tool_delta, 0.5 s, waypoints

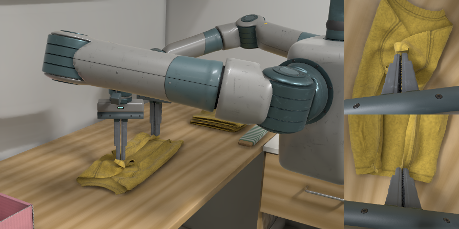R -40 535 1540, 1 100 0, -92 1 39, 2. L -133 510 1252, 0 100 0, -99 0 -10, 3. Base. Camera 1372, 1 29 96, 100 -4 0

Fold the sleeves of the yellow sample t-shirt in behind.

R500493506500500500503 L504492512500500494497 B500500500
